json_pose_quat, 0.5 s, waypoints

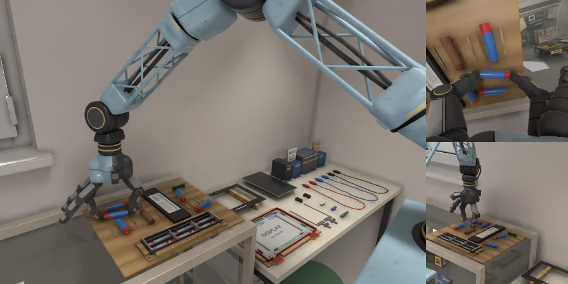R 796 221 26, 1 3 -100, 42 91 3, 62, tips 0 -48 176, 30 125 156, 0 37 179, -30 125 156. Camera 106 544 465, 65 -69 -31, -73 -69 1
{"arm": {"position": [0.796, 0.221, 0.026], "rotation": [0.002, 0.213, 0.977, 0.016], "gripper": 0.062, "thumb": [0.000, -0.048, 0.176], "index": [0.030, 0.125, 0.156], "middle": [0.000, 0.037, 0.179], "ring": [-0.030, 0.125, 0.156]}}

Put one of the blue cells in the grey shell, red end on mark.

{"arm": {"position": [0.794, 0.220, 0.045], "gripper": 0.046, "thumb": [0.000, -0.043, 0.176], "middle": [0.000, 0.030, 0.178]}}
